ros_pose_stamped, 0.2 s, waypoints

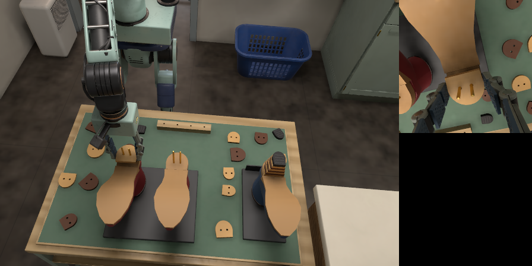R 624 106 211, 0 0 -100, 2 -100 0, 58. Base. Camera 1050 302 932, -58 0 -82, -6 100 5
pose: {position: {x: 0.6237, y: 0.1056, z: 0.2113}, orientation: {x: -1.000, y: -0.009, z: 0.000, w: 0.000}}
gripper: {position: 0.0580}
base: {forward: 0.0000, left: 0.0000, turn_left: 0.000}

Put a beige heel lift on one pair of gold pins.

pose: {position: {x: 0.6237, y: 0.1056, z: 0.1953}, orientation: {x: -1.000, y: -0.009, z: -0.001, w: 0.000}}
gripper: {position: 0.0467}
